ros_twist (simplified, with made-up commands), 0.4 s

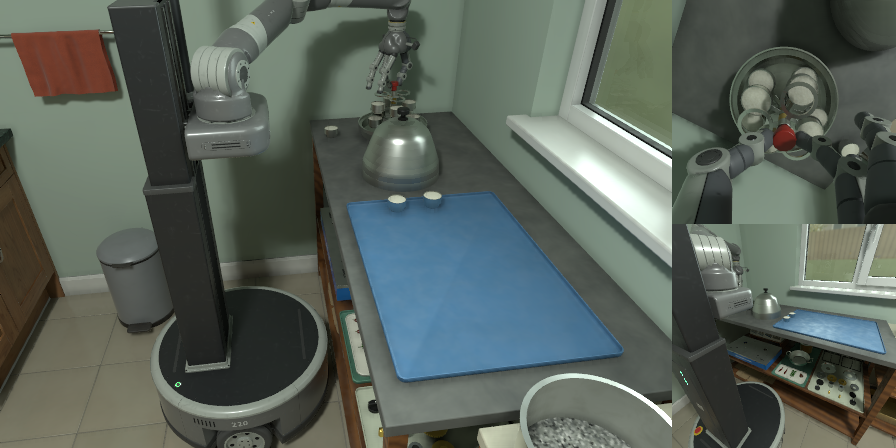R 622 473 980, 0 0 -100, -87 -49 0, 23, tips 0 -24 176, 30 94 176, 0 22 178, -30 94 176. Base. Camera 178 -1257 1508, 11 84 -54, 99 -14 -2

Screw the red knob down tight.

twist: {linear: {x: 0.000, y: 0.000, z: 0.001}, angular: {x: 0.00, y: 0.00, z: 0.25}}
gripper: {position: 0.025}
thumb: {thumb_x: 0.000, thumb_y: -0.054, thumb_z: 0.020}
index: {index_x: 0.000, index_y: 0.000, index_z: 0.000}
middle: {middle_x: 0.000, middle_y: 0.079, middle_z: 0.033}
ring: {ring_x: 0.000, ring_y: 0.000, ring_z: 0.000}
cmd_vel: {linear: {x: 0.000, y: 0.000}, angular: {z: 0.000}}
